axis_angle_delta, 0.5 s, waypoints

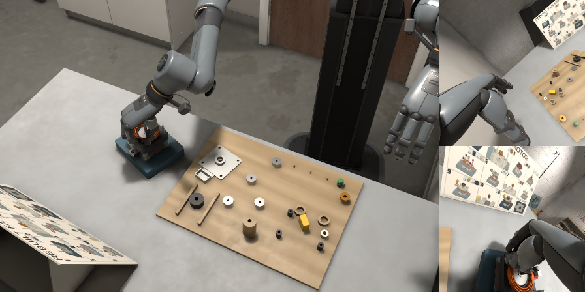R 472 -519 98, 2 -2 -100, 49 -87 2, 4, tips 17 36 123, 24 57 125, 6 56 124, -14 43 57. L 522 61 317, 0 0 -100, -93 36 0, 96, tips 17 13 122, 29 -106 123, 6 -107 125, -18 -107 121. Base. Camera 1204 -129 1038, -62 -16 -77, -22 98 -3

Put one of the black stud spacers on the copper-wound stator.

right position: 0.0 0.0 -0.1; rotation: 0.58 0.80 -0.16 0.1; gripper: 0.9; thumb: 0.0 -0.2 0.0; index: 0.0 0.2 0.0; middle: 0.0 0.3 0.0; ring: 0.0 0.0 0.0
left position: 0.0 0.0 0.0
base: 0.0 0.0 0.0
